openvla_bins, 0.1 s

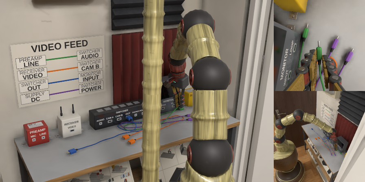R 219 64 1646, 12 80 59, 68 36 -63, 11. Camera 1498, 0 -93 -36

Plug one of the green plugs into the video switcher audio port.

116 128 120 146 114 125 0
